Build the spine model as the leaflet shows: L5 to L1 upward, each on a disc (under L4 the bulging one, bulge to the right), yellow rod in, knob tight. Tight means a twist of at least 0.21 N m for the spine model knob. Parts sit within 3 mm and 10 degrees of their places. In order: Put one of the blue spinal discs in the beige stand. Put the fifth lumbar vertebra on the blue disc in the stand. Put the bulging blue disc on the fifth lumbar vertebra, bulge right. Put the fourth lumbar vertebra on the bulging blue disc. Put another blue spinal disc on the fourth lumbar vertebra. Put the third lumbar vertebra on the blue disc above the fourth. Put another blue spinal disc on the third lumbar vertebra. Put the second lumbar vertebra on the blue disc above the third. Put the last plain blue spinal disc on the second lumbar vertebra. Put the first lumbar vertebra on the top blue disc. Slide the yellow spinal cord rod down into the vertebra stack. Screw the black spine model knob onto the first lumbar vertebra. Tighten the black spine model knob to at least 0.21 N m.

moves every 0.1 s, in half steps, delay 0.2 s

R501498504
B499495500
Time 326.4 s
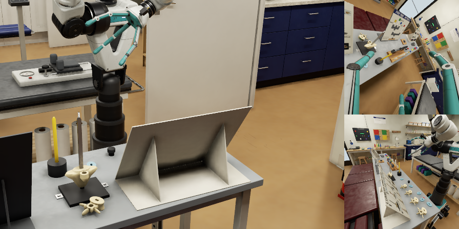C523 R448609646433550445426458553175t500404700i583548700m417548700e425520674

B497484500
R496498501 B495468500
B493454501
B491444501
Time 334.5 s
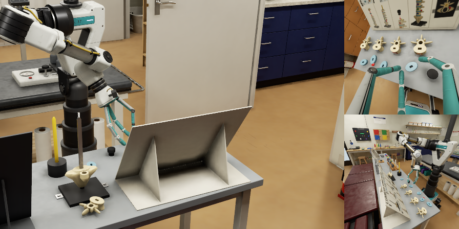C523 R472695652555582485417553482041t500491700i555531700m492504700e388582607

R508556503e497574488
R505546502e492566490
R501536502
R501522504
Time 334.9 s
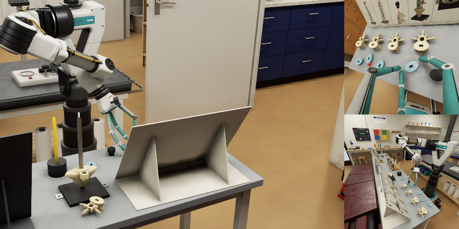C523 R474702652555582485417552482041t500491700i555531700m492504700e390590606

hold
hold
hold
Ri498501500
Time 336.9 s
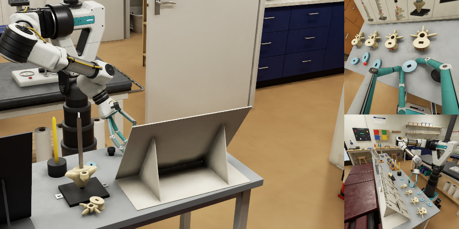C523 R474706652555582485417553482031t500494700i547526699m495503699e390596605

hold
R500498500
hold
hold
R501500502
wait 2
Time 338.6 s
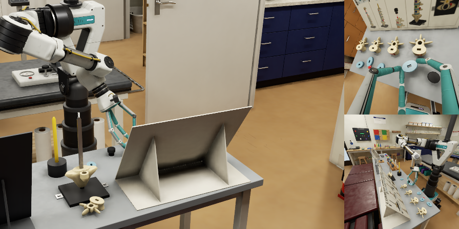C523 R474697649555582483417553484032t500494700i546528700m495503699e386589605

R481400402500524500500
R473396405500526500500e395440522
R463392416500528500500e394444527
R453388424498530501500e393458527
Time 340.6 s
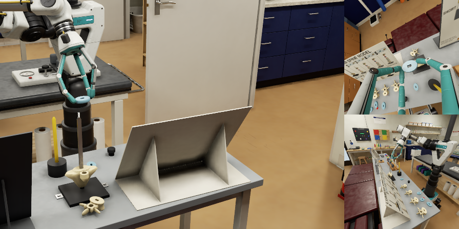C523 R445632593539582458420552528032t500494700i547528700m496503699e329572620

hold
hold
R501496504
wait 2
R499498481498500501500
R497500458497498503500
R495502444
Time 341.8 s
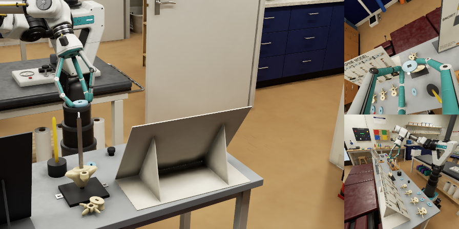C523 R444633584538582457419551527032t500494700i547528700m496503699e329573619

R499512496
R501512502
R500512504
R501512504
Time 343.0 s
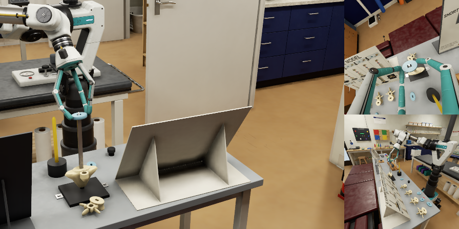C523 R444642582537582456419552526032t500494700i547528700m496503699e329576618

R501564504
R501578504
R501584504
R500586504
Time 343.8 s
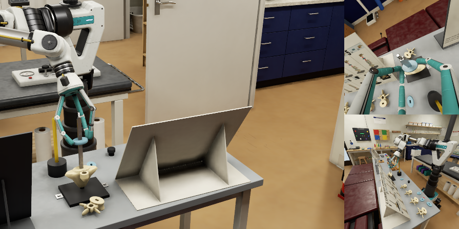C523 R444664581537582456419552527032t500494700i547528700m496504699e330584615

R501584502
R500570504
R500552504
R500534504
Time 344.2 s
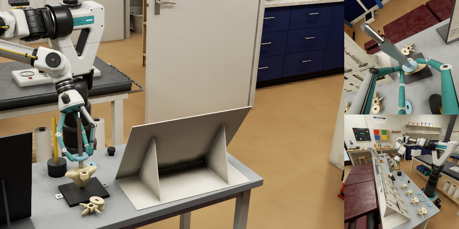C523 R444678581537582456419552527032t500494700i547528700m496504699e333589613

R501522502
hold
hold
hold
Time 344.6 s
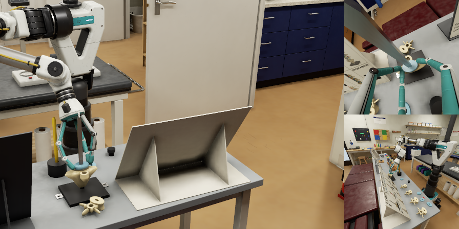C523 R444684582537582456419552527032t500494700i547528700m496504699e334592612

R500498504
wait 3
Rt500498500i510506500m497502500
Ri513508499m496503500
Ri513508499m494503500
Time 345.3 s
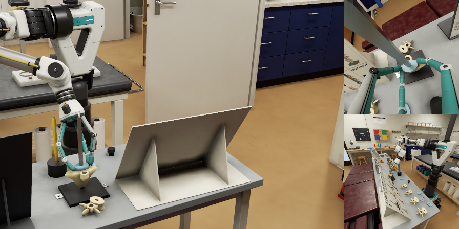C523 R444685582537582456419552527032t500494700i547528700m496504699e334592612

Ri511506499m497501500
Ri506503500m500499500
Ri503501501m502498500
Ri500499501
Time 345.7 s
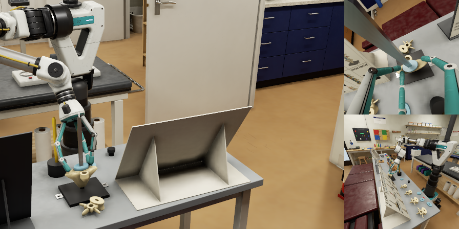C523 R444685582537582456419552527048t500492700i561537699m491507699e334592612

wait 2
R505492507
R509486512
R507472528
R506460543
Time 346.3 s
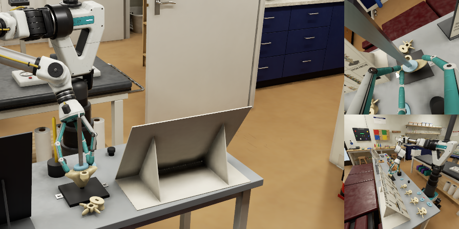C523 R444685582537582456419552527048t500492700i564537700m493505699e334592612

R517444566498502501500e514472499
R536434587498504501500
R561430601
R578432605500506500500
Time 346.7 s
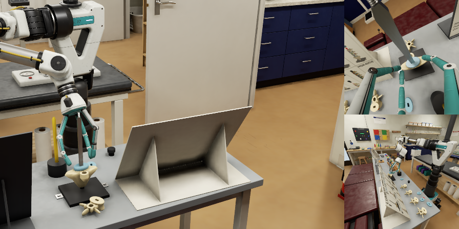C523 R446679588537581455419552527048t500492700i564537700m493505699e337588611

R590434604500506500500e625442479
R598438601498508501500e644438484
R603440599e655440495
R607444598498508501500e659446504
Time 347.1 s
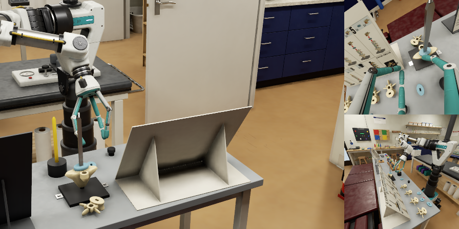C523 R455669602536581454420552529048t500492700i564537700m493505699e350582608

R610448594e657454516
R614454593498508501500e658460524
R618462591498508501500e660470534
R619476591498508501500e658482541
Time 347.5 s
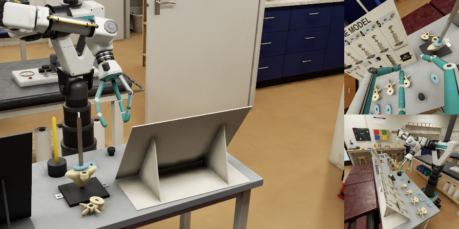C523 R472661616534581452420552531048t500492700i564537700m493505699e376572608

R619496591500508500500e657496550
R616518592500506500500e650510553
R609542592499506498500
R602562591497506499500
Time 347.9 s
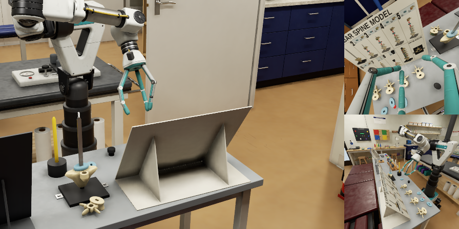C523 R490656630531581450421551534048t500492700i564537700m493505699e402568615

R593578588497506499500
R586590587497506499500
R580598583499506498500
R575604580499504498500
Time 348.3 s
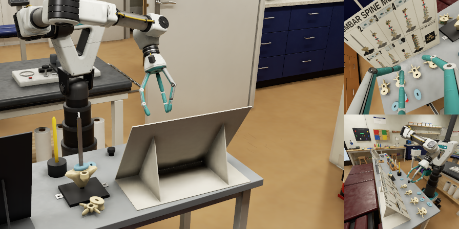C523 R508666645529581448423551537048t500492700i564537700m493505699e431576627

R565604571499504498500e590578570
R556602560e575574565
R541588544
R528570528500500500500
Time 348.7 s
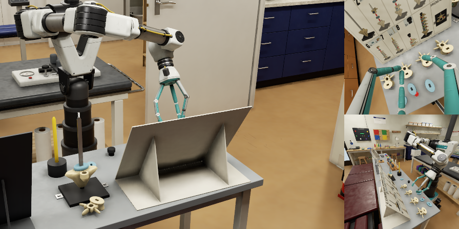C523 R519681656527580447424552539048t500492700i564537700m493505699e443585636

R514544514
hold
hold
hold
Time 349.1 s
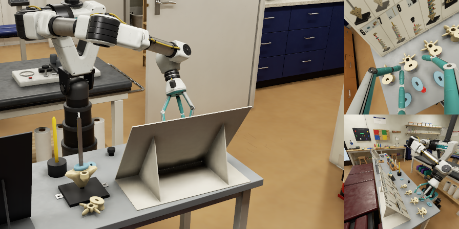C523 R524693661527580447424552540048t500492700i564537700m493505699e450594643

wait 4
R498498501
hold
hold
hold
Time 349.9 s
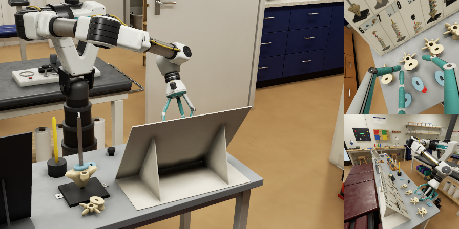C523 R524694661527580447424552540048t500492700i564537700m493505699e450594643

hold
R505518496
R510538492499500498500
R512554491
R509554494
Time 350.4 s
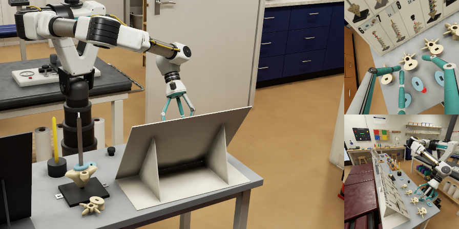C523 R524694661527580447424552540048t500492700i564537700m493505699e450594643

R506544498
R502532499
R500520500
hold
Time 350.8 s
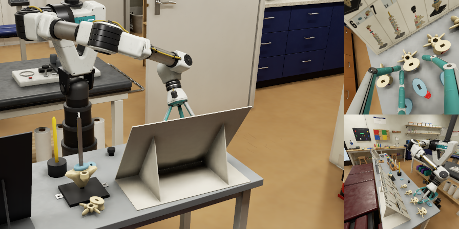C523 R526703660527580447425552540048t500492700i564537700m493505699e451600644

hold
hold
hold
Rt500502499i487492501m502498500
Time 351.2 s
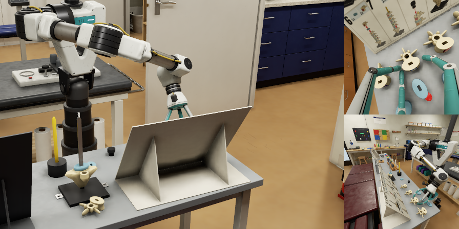C523 R526706659528580447425552540048t500492700i564537700m493505699e452602644

hold
Rt500502500i488493501m501499500
Ri492495499
Ri491495499
Rt500502500i491495500
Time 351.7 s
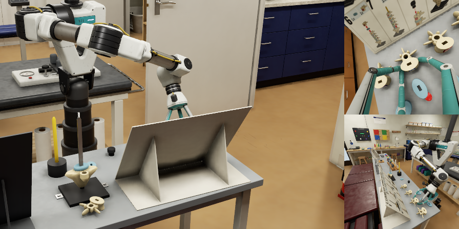C523 R526706659528580447425552540037t500493699i553530701m494503699e452602644

Rm501500500
Rt500504499m502500500
Rt500505498m503500500
Rt500506497m504500500
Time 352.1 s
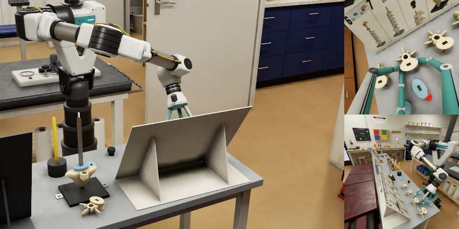C523 R526706659528580447425552540036t500493700i550529700m493503700e452602644

hold
hold
R501488502
R498476501
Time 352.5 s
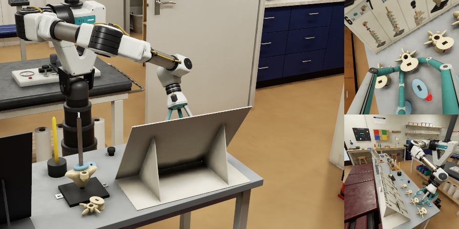C523 R526706659528580447425552540035t500494699i551530701m494504700e452602644

R497456497
R490438491
R480418478
R467400466500498500500
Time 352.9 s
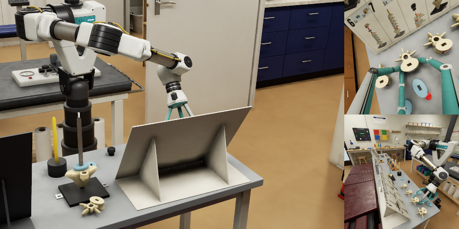C523 R526702659528580447425552540035t500494699i551530701m494504700e450599642

R454388449
R445384438500496500500
R439386432e410414436
R435390427500496500500
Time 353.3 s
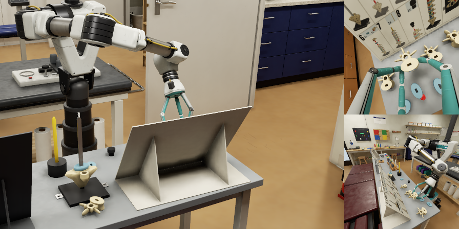C523 R522689654528580447424553539035t500494699i551530701m494504700e445591637

R429394425498496501500
R426398422499496503500
R423404419499496503500
R422408417501496502500
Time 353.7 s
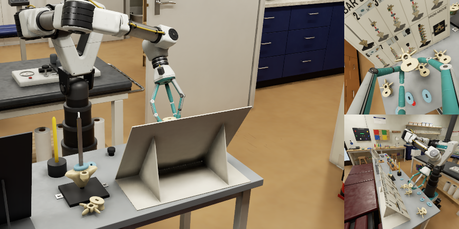C523 R512672643530580448424553537035t500494699i551530701m494504700e430577626

R417414414500494500500e361456452
R414420413e354462456
R409426411498494501500e350474462
R407432410e348486468
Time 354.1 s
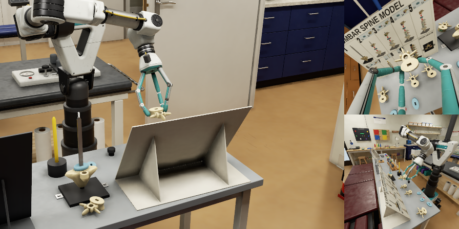C523 R500657629531580449423552535035t500494699i551530701m494504700e410569617

R404438409500496500500e342496474
R403442407500496500500e340504481
R401442408500496500500e341512489
R401444408499496503500e343520495
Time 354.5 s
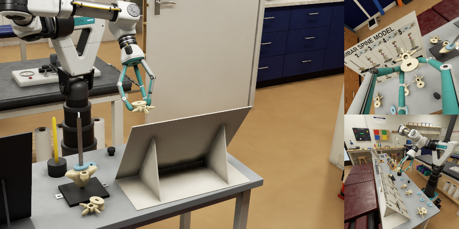C523 R486647615532580449422553533035t500494699i551530701m494504700e386565612

R401444408499496503500e349526504
R401448408e355536508
R407454410498498501500e368538513
R412462414500498500500e382540516
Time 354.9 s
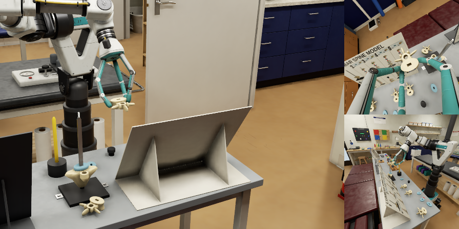C523 R470638600533580450421552531035t500494699i551530701m494504700e362567611

R426474428e403536517
R441484444e426532514
R463494467e454522509
R483496483498500501500
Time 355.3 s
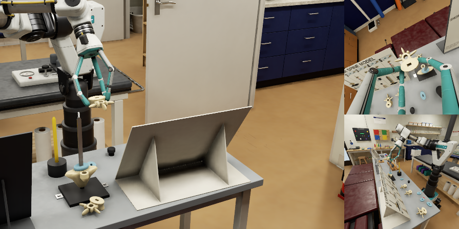C523 R455632584534580451420552530035t500494699i551530701m494504700e341574613

hold
hold
hold
hold
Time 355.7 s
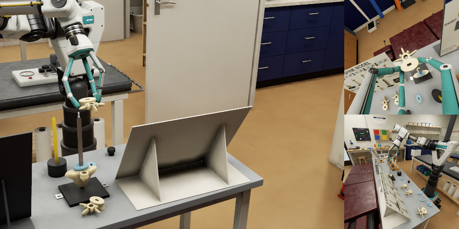C523 R451632581534580451420552530035t500494699i551530701m494504700e338575614

hold
hold
R502496506
hold
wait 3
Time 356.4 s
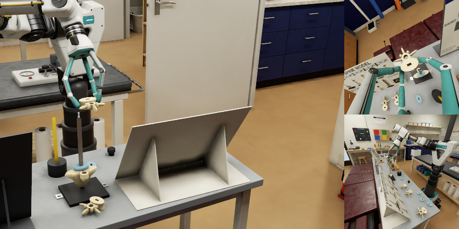C523 R452631581534580451420552529035t500494699i551530701m494504700e338575614

R485496506503502501500
R472498505506502504500
R464500506508504503500
R465502505508502503500
R474506506505502502500
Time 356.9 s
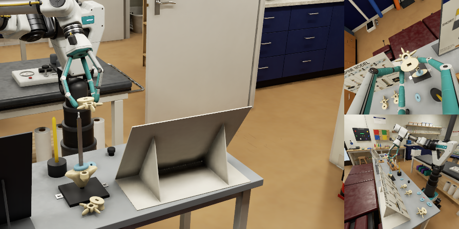C523 R449632581533581452420551531035t500494699i551530701m494504700e337575614

R483508505503502503500
R491510504
R497512503
R499512503
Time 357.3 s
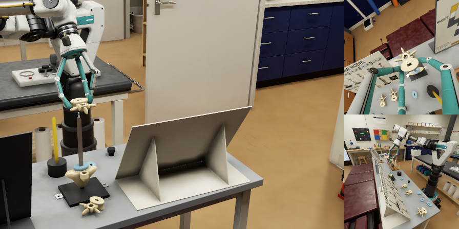C523 R445633582531583454420549533035t500494699i551530701m494504700e334577615

R500512504
R500510504
R500512504
R501518504
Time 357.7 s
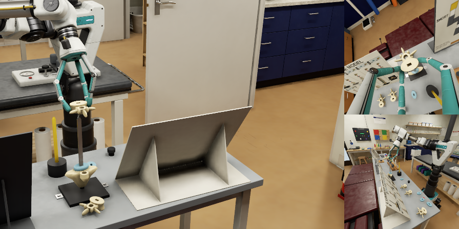C523 R444635581531583454419549534035t500494699i551530701m494504700e334578615

R501524504
R501528504
R501530502
R501530502
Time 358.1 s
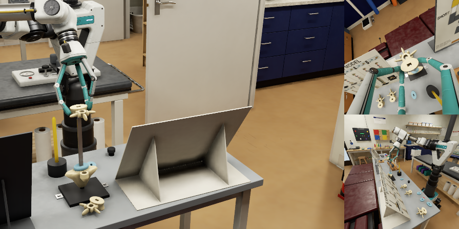C523 R444639582531583454419549534035t500494699i551530701m494504700e334579615

R499534503
R500552504e495518498
R501574504e494520496
R501590504e500524494
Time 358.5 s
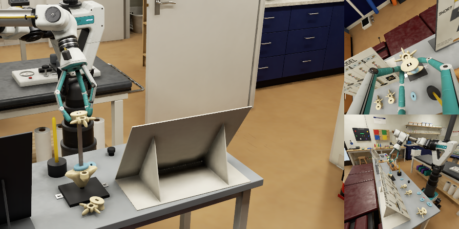C523 R444644581531583454419549534035t500495699i551530701m494504700e334581614

R501598504e505528491
R501600504
R500602504
R500602504
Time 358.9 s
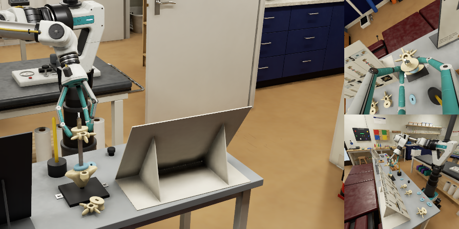C523 R445658581531583454419549534035t500495699i551530701m494504700e335583613

R500598504
R500580504
R501558504e507516495
R501536502
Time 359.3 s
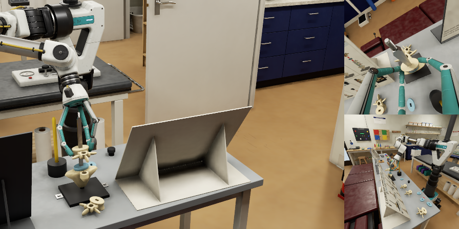C523 R444676582531583454419548534035t500495699i551530701m494504700e337590611

R501522502
hold
R500504504
hold
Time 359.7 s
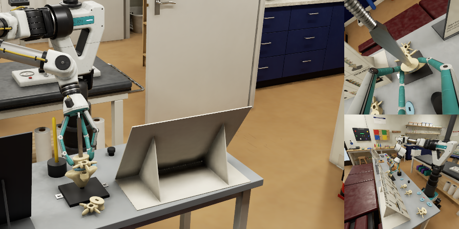C523 R445681581531583454419549534035t500495699i551530701m494504700e338591610

hold
hold
Rt500494501i509505500m500500501
Rt500490502i513508499m501500500
Rt500490502i513508498m500500499
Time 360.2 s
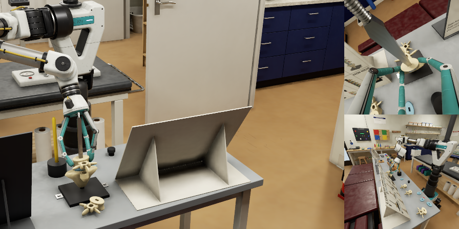C523 R444681582531583454419549534035t500495699i551530701m494504700e339591610

Rt500497501i510506499m500500499
R501498502t500503499i502501500
Rt500505499i499499501
Ri497498501
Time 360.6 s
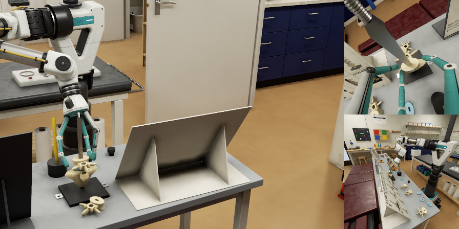C523 R444681582531583454419549534052t500485701i564538699m495504700e339591610

hold
hold
R505492507
R509486512
R506472526498498501500
